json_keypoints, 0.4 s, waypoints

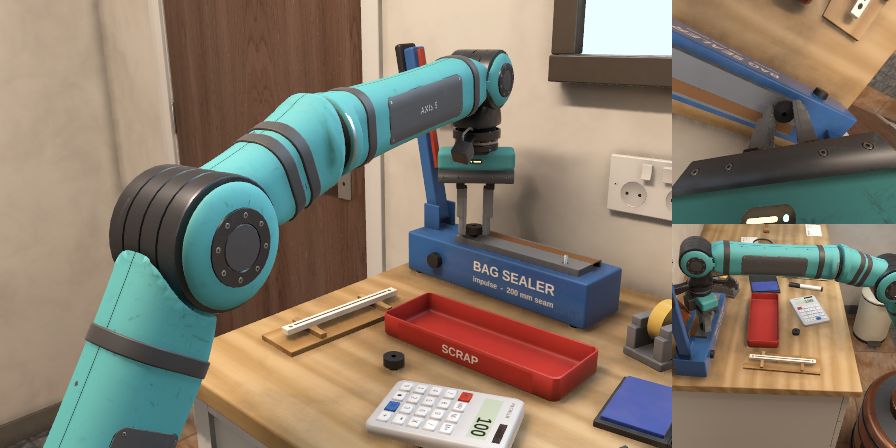R 829 419 99, 0 0 -100, -82 57 0, 24. Base. Camera 246 -423 417, 37 88 -29, 92 -39 -4
{"arm": {"points": [829.2, 418.9, 218.9, 847.3, 406.2, 98.9, 810.8, 431.3, 98.9]}, "base": [0.0, 0.0, 0.000]}

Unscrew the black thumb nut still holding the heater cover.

{"arm": {"points": [829.2, 418.4, 219.1, 842.5, 394.3, 99.1, 816.1, 442.8, 99.1]}, "base": [-0.2, 0.0, 0.000]}
